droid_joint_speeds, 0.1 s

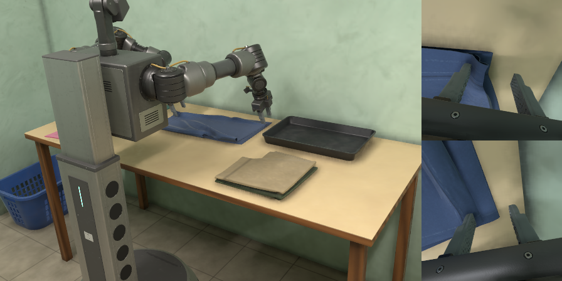R joints 94 18 -120 61 -51 1 -132, 732 -241 35, 36 0 -93, 93 0 36, 51. L joints 99 23 -120 96 -57 -15 72, 613 189 43, 37 0 -93, 93 -1 37, 60. Torso joints 658. Base. Camera -1029 -1250 797, 73 56 -39, 58 -81 -6

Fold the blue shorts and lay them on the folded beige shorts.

[-0.02, 0.04, 0.00, 0.08, 0.13, -0.18, 0.02, 0.59, -0.02, -0.01, -0.01, 0.03, 0.05, -0.22, 0.01, 0.50, 0.000, 0.000, 0.000, 0.00]
